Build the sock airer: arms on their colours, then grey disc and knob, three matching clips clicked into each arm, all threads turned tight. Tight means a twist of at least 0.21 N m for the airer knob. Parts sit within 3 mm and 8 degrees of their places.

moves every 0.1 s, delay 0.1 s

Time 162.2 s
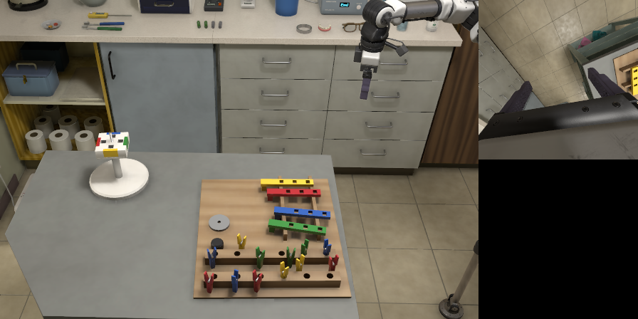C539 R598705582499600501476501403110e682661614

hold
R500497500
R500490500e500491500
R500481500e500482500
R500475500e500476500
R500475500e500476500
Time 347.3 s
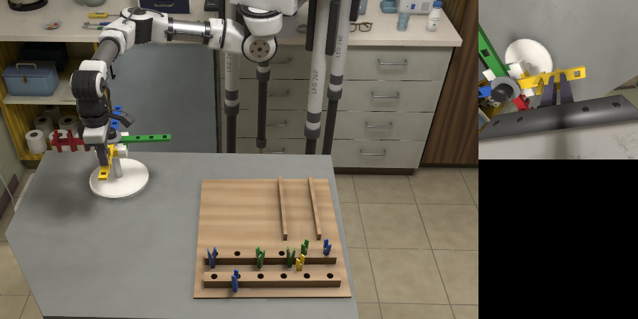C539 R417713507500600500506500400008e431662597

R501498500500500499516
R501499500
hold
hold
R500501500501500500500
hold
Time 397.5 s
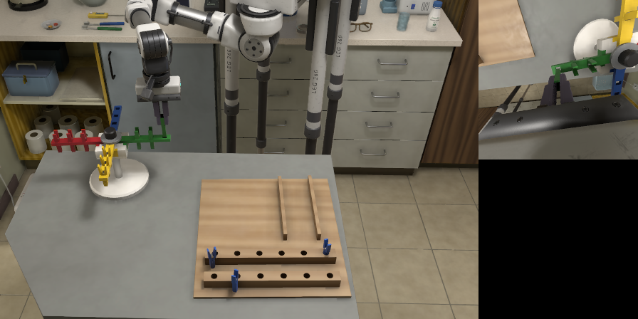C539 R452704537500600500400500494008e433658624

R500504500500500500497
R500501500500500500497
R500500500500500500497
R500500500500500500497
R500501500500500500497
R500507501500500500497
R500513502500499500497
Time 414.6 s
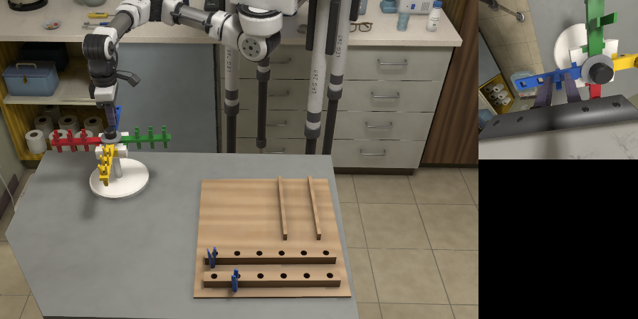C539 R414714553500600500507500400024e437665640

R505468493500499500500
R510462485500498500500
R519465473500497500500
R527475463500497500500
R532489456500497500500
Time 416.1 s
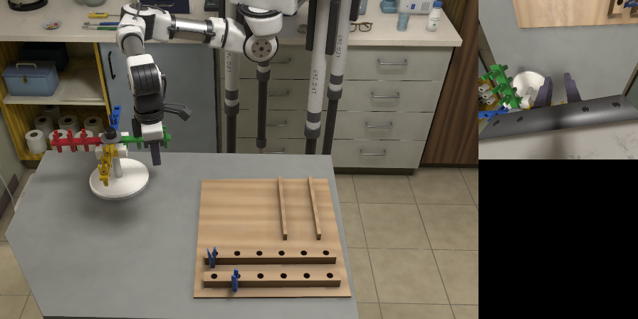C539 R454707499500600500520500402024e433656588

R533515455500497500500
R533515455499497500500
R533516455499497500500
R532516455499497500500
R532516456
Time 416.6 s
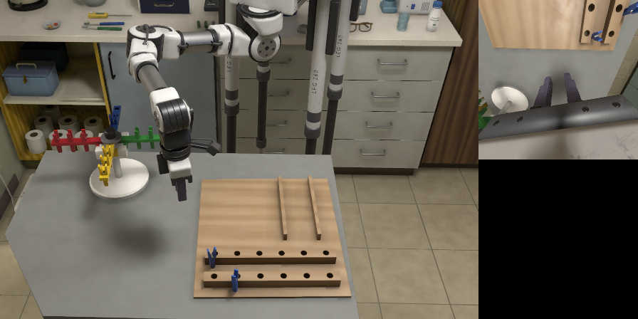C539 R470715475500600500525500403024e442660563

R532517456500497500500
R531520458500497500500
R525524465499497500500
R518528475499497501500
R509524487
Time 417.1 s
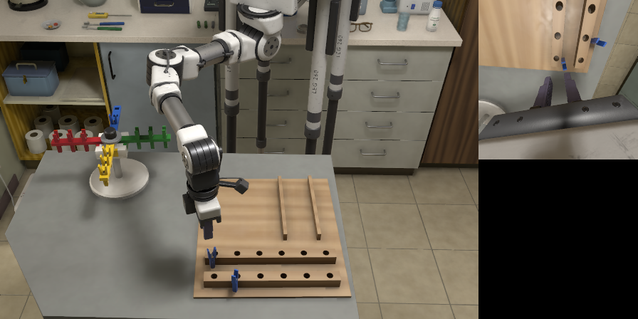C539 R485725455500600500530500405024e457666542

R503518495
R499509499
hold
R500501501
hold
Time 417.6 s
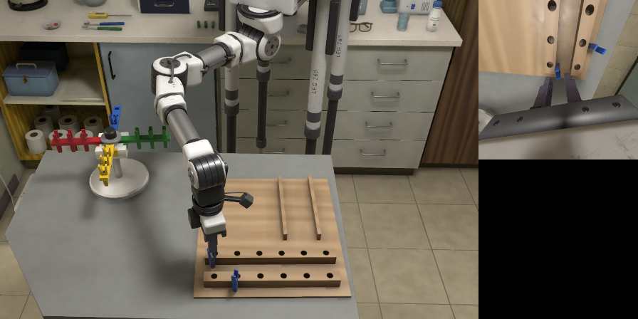C539 R487731453500600500531500405024e460670538

R500500500
hold
R500501500
R501508501
R501515501500501500500
R501518501
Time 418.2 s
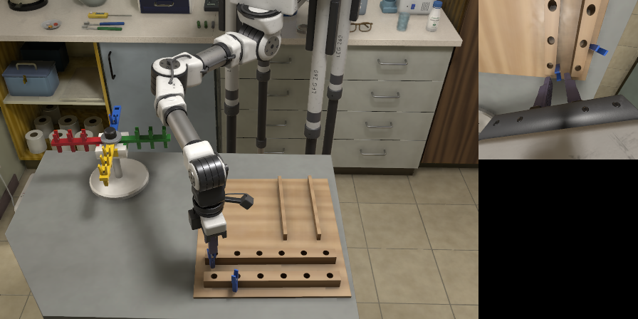C539 R487733453500600500531500405024e459671538

R500518500
R500514500
R500510500500500500482
R501505500
R500503500
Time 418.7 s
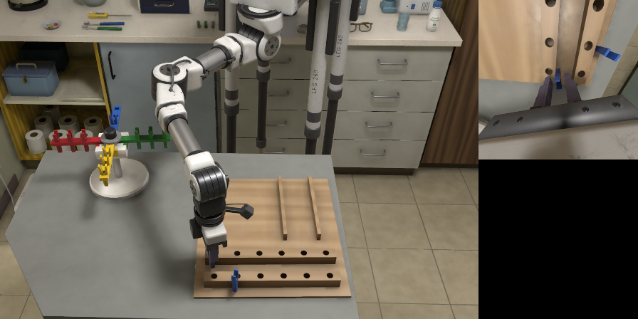C539 R487741453500600500530500405024e459675538

R500502500
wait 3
R500500500500500500497
R500500500500500500497
R500500500500500500497
R500500500500500500497
R500499500500500500497
R500491500500500500497
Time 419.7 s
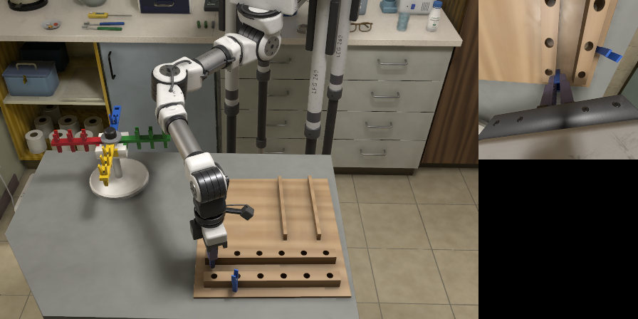C539 R487741453500600500530500405008e459675538

R500480500500500500497
R499466502500501500497
R497456505500502499497
R492450510500502500497
R488450517500502500497
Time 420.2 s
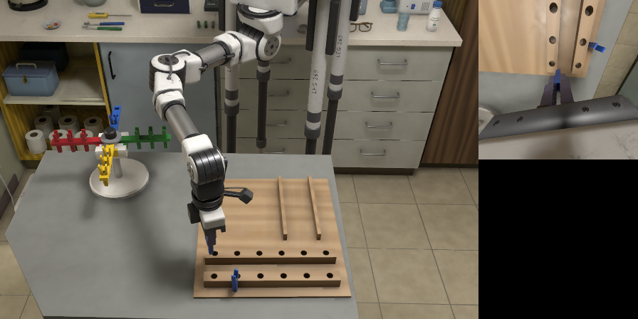C539 R486726454500600500529500404008e458669540

R483455525500503500497
R479461531501503500497
R475467536501502499497
R473472539500502499497
R471478542500502500497
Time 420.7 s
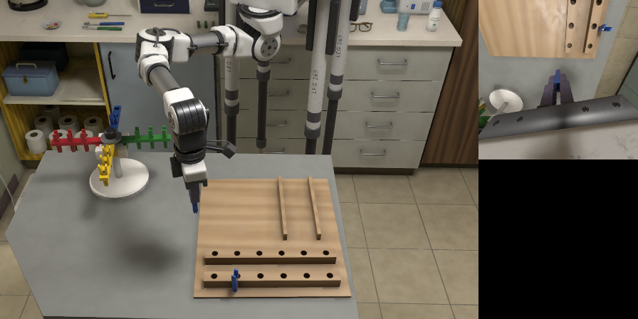C539 R476706469500600500525500403008e450657552

R471481543501502500497
R470485544501502500497
R470488544501503500497
R469490545500503500497
R469492545500502500497
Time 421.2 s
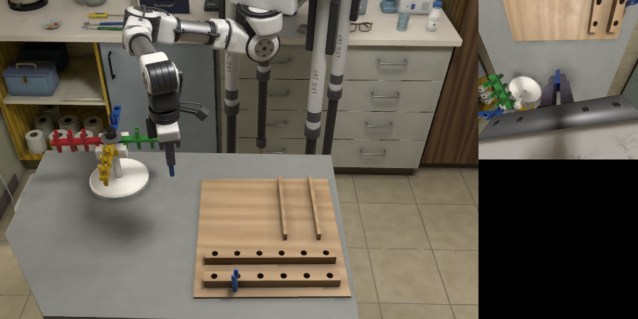C539 R461697491500600500520500402008e438652575

R469493546500502499497
R470494546501502499497
R469494546501503500497
R469494545501503500497
R469494545500502500497
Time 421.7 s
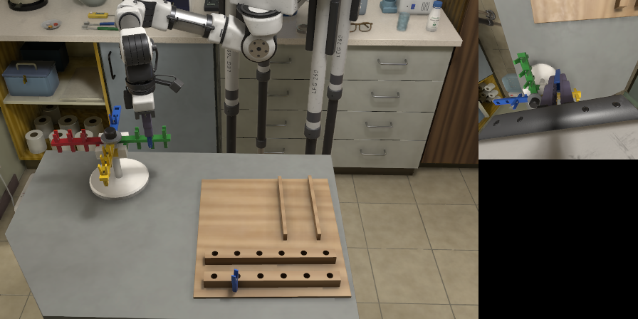C539 R445694515500600500516500401008e433652601

R469494545500502500497
R469494546500502500497
R470493546501503500497
R470494546501503500497e512492542
R469495545500502500497e516486541
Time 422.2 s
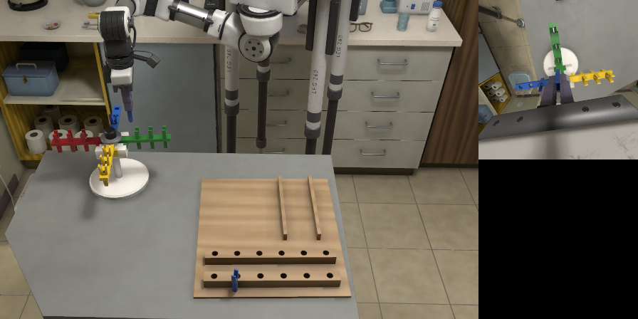C539 R430691539500600500512500401008e434654624

R469498545500502500497e515494539
R470504544500502500497e512504534
R475514537500503500497
R482522528501502500497
R491522515501501500497
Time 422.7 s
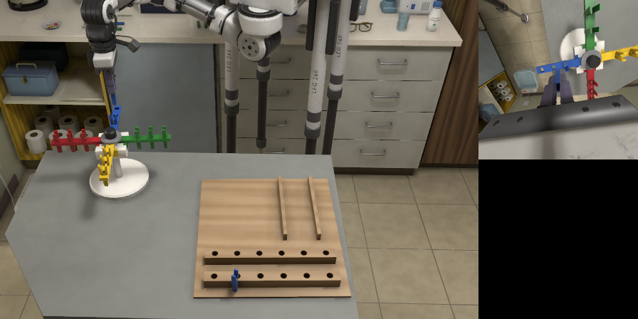C539 R416693560500600499508499400008e441653643

R496517505500501500497
R499510500500500500497
R500504500500500500497
R500501499500500500497
R500500500500500500497
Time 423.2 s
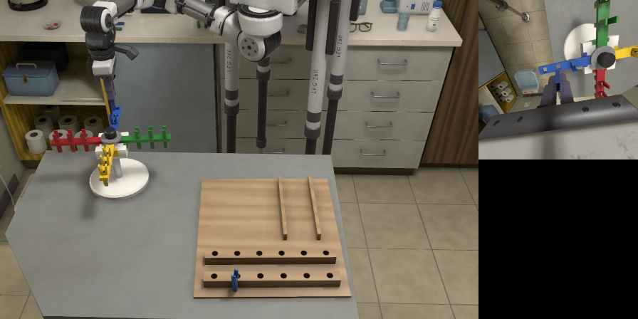C539 R414699562500600500507500400008e442657646

R500500500500500500497
R500500500500500500497
R500500500500500500497
R500500500500500500497
R500500500500500500497
R500500500500500500497
R500501500500500500497
R500505500500500500497
R500511500500500500497
R500513500500500500497
R500512500500500500497
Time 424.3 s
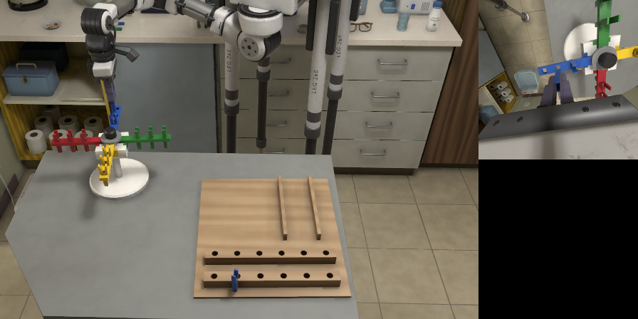C539 R414702562500600500507500400008e441658647

R500509500500500501497
R500507500500500500497
R500504500500500500497
R500502500500500500497
R500501500500500500497
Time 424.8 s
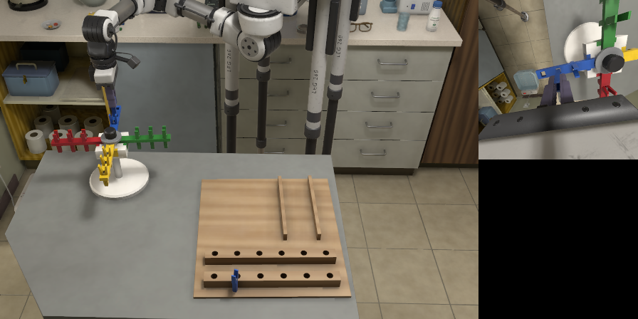C539 R414706562500600500507500400008e441660647

R500500500500500500497
R500501500500500500497
R500506500500500500497
R500513500500500500497
R500517500500500500497
R500517500500500500497
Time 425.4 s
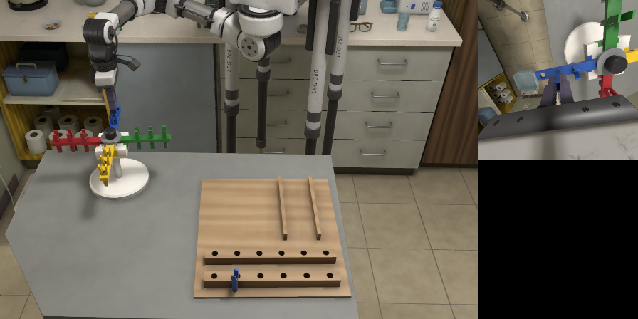C539 R414709562500600500508500400008e441662647

R501514500500500500497
R500511500500500500497
R500510500500500500497
R500512500500500500497
R500512500500500500497
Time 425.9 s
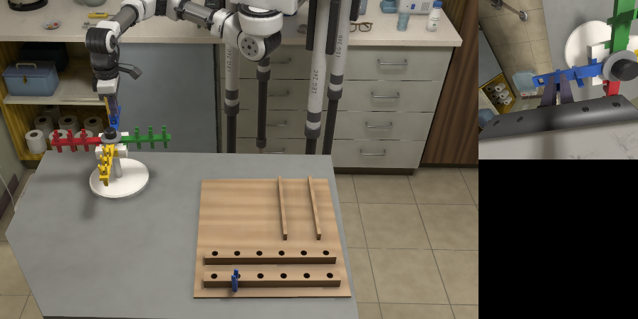C539 R414714562500600500507500400008e441664648

R500511500501500499497
R500511500501500499497
R500511500501500499497
R500510500501500499497
R500504500501500499497
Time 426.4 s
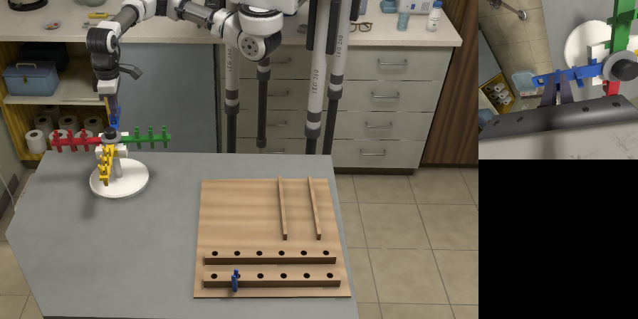C539 R414714562499600499507499400008e441665648

R500499500501500499497
R500498500501500500497
R500497500500500500497
R500498500500500500497
R500498500500500499497
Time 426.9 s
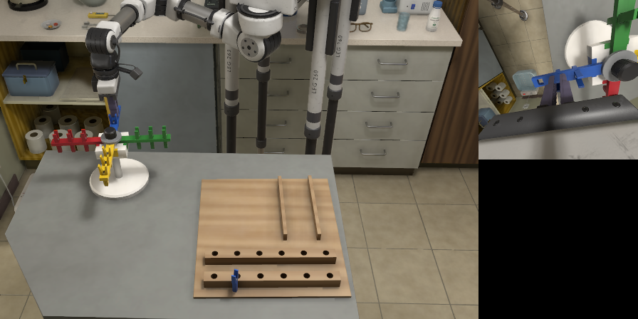C539 R414714562500600500507500400008e441664648

R500498500500500500497
R500498500500500500497
R500498500499500500516
R500499500
hold
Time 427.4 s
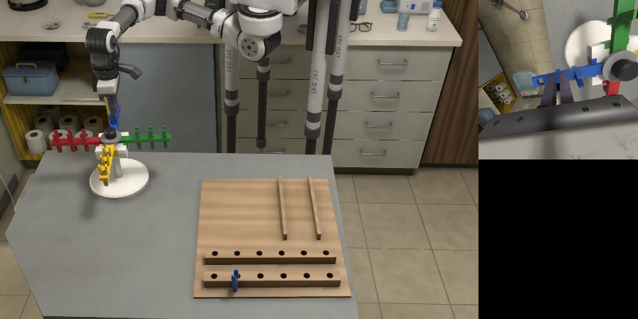C539 R414714562500600500508500400008e441664648

R500499500
hold
hold
hold
hold
hold
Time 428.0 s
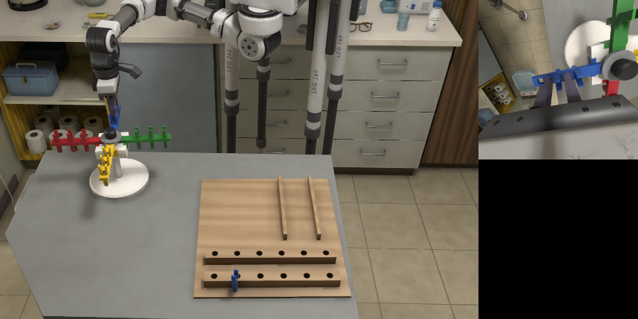C539 R414714562500600500507500400024e441664648

R500491500
R501481499
R504468493500496500500
R510461486501491500500
R519463472501488500500
R527473461500488500500
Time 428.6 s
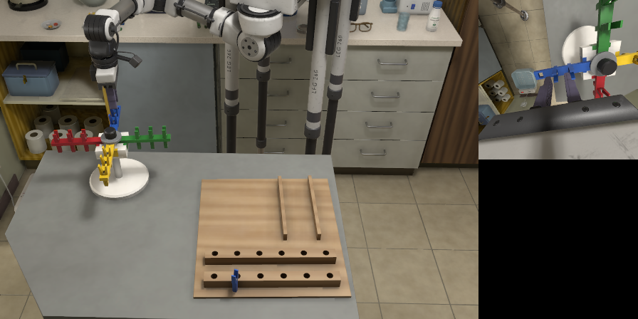C539 R416702559500600500513500401024e440658645

R532486454500489500500
R533496452500489500500
R534503451500488500500
R534508451500488499500
R534511451500489500500
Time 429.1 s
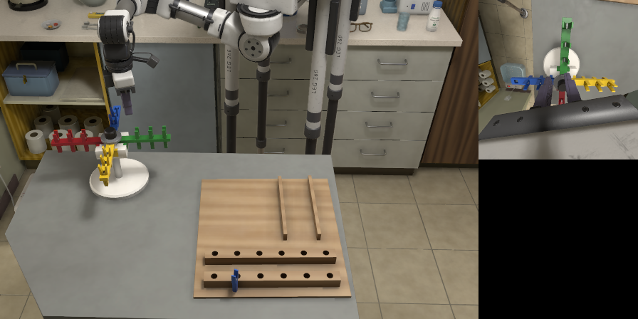C539 R431695537500600500533500406024e435653625

R533513451499489500500
R533513452499488500500
R533514452500488500500
R534514452500488500500
R533514452499489500500
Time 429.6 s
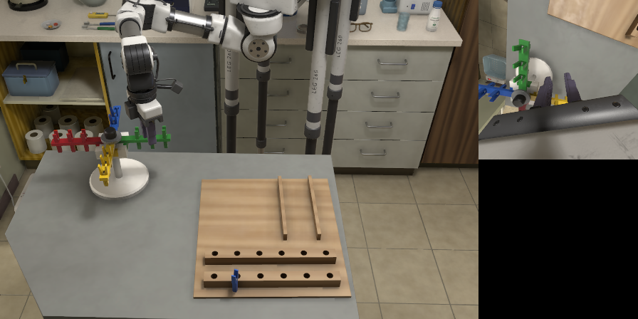C539 R448702512500600501552501415024e432655600

R533513452499489500500
R533513452500489500500
R534513452500488500500
R534514452499488500500
R533514452499488500500
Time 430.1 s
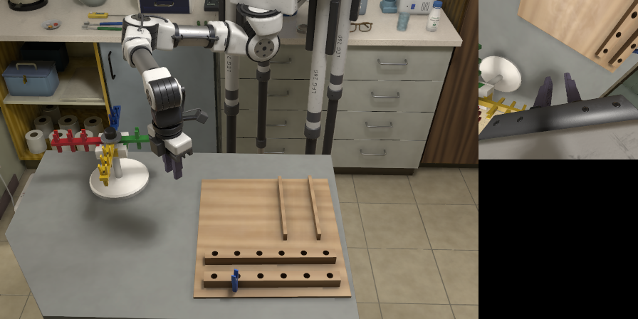C539 R465708487500600501568501427024e438658572

R533513452499489500500
R533513452500489500500
R533514452500488500500
R533514452500488500500
R533514452499489500500
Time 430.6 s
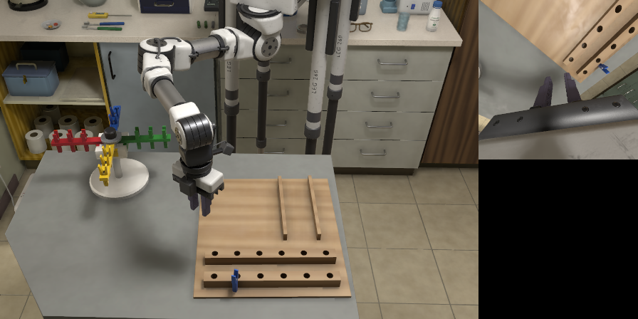C539 R483715462500600501582500443024e453663547

R533515453499489500500
R531518455499488500500
R525522462499488500500
R518526473499489500500
R509523485
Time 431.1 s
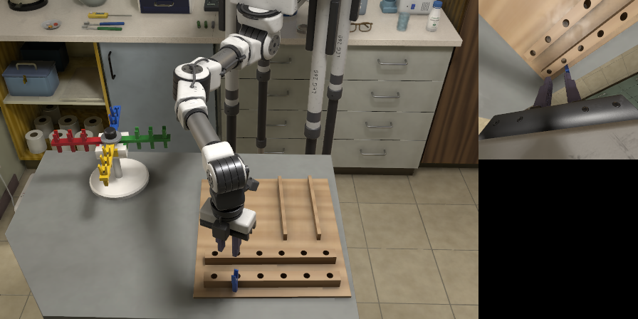C539 R499724439501600501592500461024e477670526

R502517495
R499509499
R499504500
R500501500
hold
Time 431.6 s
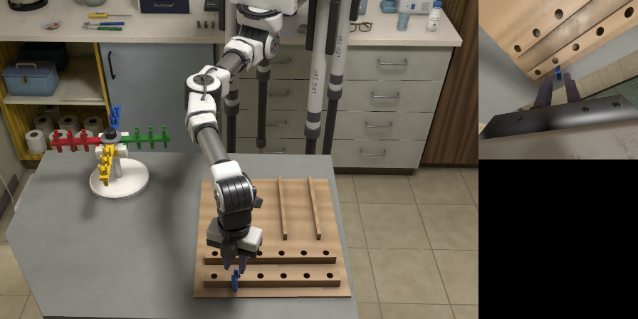C539 R501731436500600500594500466024e482674524

R500500500500499500500
hold
R500500500
R500501500
R499508500
R499515499
